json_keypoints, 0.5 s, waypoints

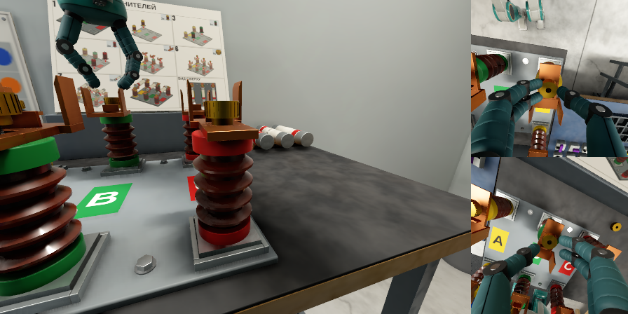R 598 -5 177, 1 -1 -100, 29 -96 1, 28, tips 0 -23 145, 12 22 147, -12 22 147. L 375 182 153, 0 1 -100, 8 100 1, 21, tips 0 20 146, 12 -18 147, -12 -18 147. Base. Camera 180 -43 142, 85 -44 -29, -46 -89 0
{"right": {"points": [597.0, -4.1, 297.4, 590.7, 18.1, 177.1, 604.8, -28.1, 177.6], "thumb": [0.0, -23.1, 145.3], "index": [11.5, 22.1, 146.6], "middle": [-11.5, 22.5, 146.7]}, "left": {"points": [376.1, 180.4, 272.8, 377.1, 201.8, 153.0, 373.9, 161.3, 152.6], "thumb": [0.0, 19.8, 145.8], "index": [11.5, -18.5, 146.9], "middle": [-11.5, -17.6, 146.9]}, "base": [0.0, 0.0, 0.000]}

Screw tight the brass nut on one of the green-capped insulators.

{"right": {"points": [594.1, -3.5, 307.3, 570.2, -0.2, 187.1, 619.6, -9.1, 187.5], "thumb": [0.0, -23.9, 145.3], "index": [11.5, 23.4, 146.6]}, "left": {"points": [377.0, 180.6, 272.8, 387.6, 185.0, 152.8, 365.3, 176.9, 152.8], "thumb": [0.0, 12.6, 143.2], "index": [11.5, -12.6, 144.6], "middle": [-11.5, -12.8, 145.0]}, "base": [0.0, 0.1, 0.000]}
